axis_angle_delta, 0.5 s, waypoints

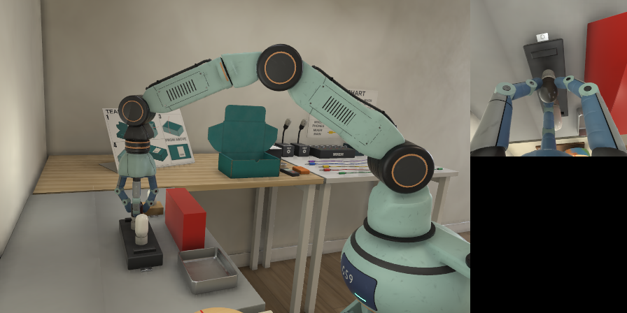R 577 -178 83, 0 0 -100, -85 52 0, 23, tips 0 -19 146, 17 9 146, -17 9 146. Camera 570 685 412, -26 -94 -20, -96 26 7

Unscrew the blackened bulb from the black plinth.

position: -0.1 0.0 0.2; rotation: 0.02 -0.02 -1.00 16.4; gripper: 2.7; thumb: 0.0 -0.3 0.0; index: 0.3 0.2 0.0; middle: -0.3 0.2 0.0
